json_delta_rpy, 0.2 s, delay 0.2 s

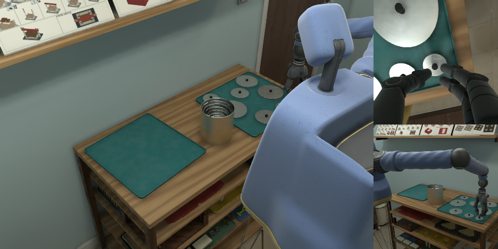R 630 -700 896, -9 3 -100, -28 -96 0, 16, tips 0 -20 177, 15 19 178, -15 18 178. Base. Camera -423 816 2081, 63 -46 -63, -59 -81 -1

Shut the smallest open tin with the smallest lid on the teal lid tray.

{"arm": {"position": {"x": -2.6, "y": 0.0, "z": -8.3}, "grip": 0.06, "thumb": {"thumb_x": 0.0, "thumb_y": 4.6, "thumb_z": 0.0}, "index": {"index_x": 0.0, "index_y": -4.1, "index_z": 0.1}, "middle": {"middle_x": 0.0, "middle_y": -4.4, "middle_z": 0.1}}}
